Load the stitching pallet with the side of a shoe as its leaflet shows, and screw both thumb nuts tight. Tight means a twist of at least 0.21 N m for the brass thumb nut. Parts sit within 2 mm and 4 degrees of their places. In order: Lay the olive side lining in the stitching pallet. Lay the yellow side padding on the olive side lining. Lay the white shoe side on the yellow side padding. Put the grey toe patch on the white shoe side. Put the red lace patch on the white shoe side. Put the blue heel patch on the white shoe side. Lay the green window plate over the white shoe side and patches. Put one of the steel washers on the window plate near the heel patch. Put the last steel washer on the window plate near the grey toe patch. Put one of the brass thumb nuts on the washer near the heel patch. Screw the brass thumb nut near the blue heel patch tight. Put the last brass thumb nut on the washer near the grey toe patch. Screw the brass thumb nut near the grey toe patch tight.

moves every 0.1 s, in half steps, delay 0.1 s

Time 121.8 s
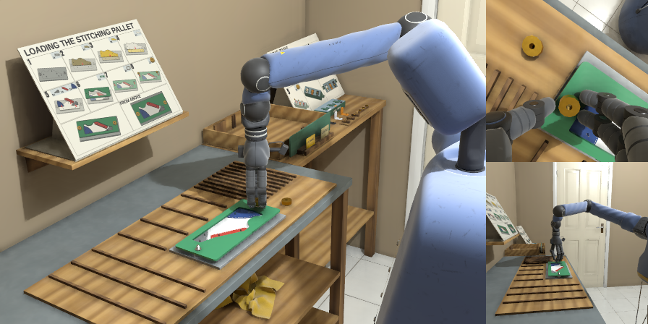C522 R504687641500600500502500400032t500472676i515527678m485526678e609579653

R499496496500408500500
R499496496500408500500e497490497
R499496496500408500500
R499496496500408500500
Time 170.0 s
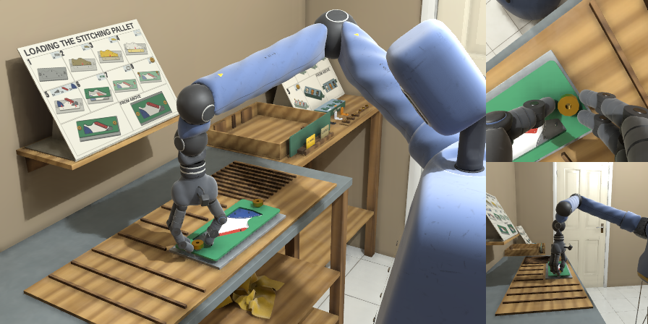C522 R466687585500600500409500458032t500472677i515526678m485526678e556575639

R500498498500408500500
R500498498500408502500e500486494
R500498498500408502500
R498496499500406500500
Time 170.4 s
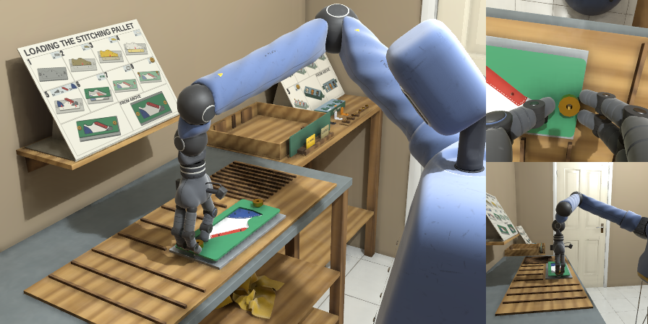C522 R466687585500600500458500409032t500472677i515526678m485526678e556571638

R498498499500408500500e498484490
R499496496500408500500
R499494496500408502500
R499498496500408502500e500484490
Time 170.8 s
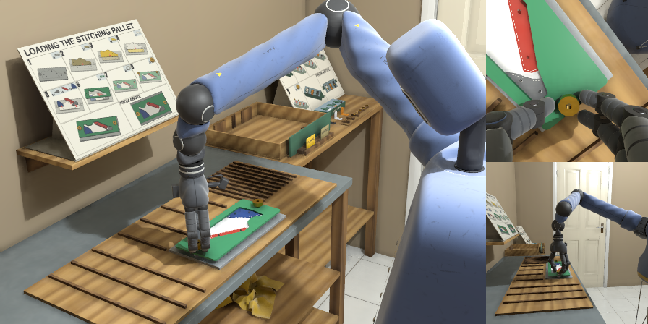C522 R465687585500600500528500404032t500472677i515526678m485526678e556567636

R500498498500404500500
R499496496500402500500
R499496496500404502500e497482488
R499498496500404502500
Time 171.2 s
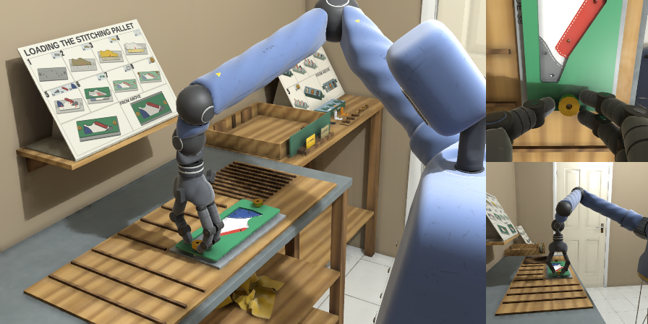C522 R465687585500600499585499448032t500472677i515526678m485526678e556563633

R500496494500404500500
R501498496500404500500e497482486
R501498496500404502500
R501496496500404502500
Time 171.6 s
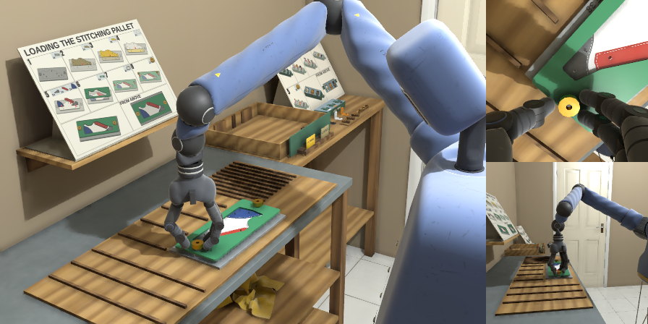C522 R465687584500600500598500519032t500472677i515526678m485526678e555558630

R501496496500404500500e496480484
R501498498500404500500
R503496495500404502500e498478482
R503496495500404500500
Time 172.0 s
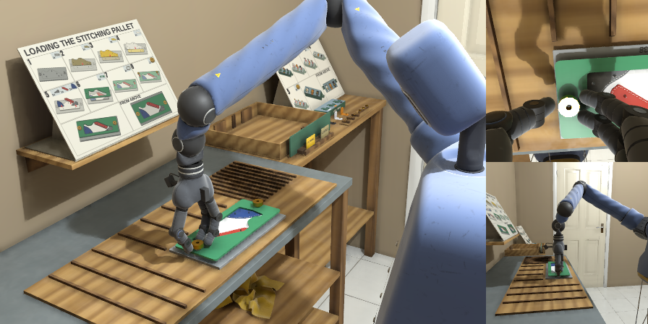C522 R465687584500600500559500581032t500472677i515526678m485526678e555553626

R503496497500404500500t500503500i500497500m500498500
R502498500500404500500t500505500i500494500m500495500e500482485
R502498500500404500500t500505500
R501496498500416500500t500505500i500494500m500495500e500496498
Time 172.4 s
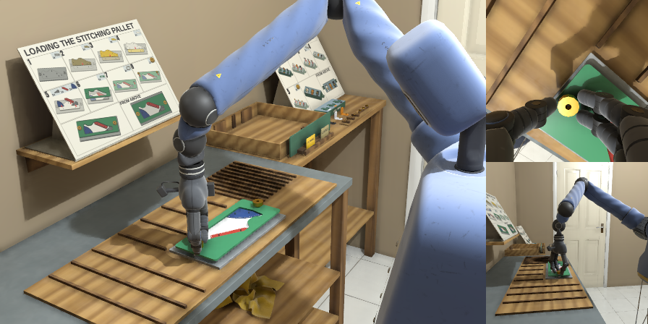C522 R466687584500600500489500599025t500475677i515523678m485523678e554547622

R501496498500440502500t500501500i500499500m500499500e504516517
Rt500504498i500497498m500498499
R501498498500512500500t500508497i500494498m500495498
R499498496500548498500t500511496i500493497m500493497
